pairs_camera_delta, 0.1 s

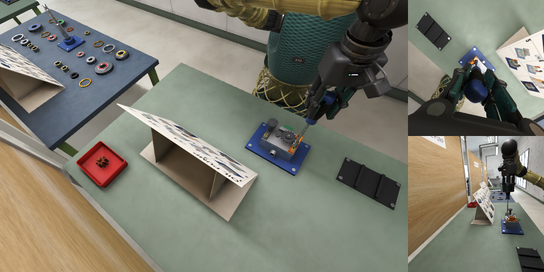R 274 -70 451, 8 52 85, -99 -5 12, 30. Base. Camera 674, -8 -52 -85

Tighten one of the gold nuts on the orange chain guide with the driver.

position x=+1 y=+6 z=+7 rotation rx=-0.5 ry=-2.3 rz=-3.8 grip=-30 | base forward=+0 left=+0 turn_left=+0.0
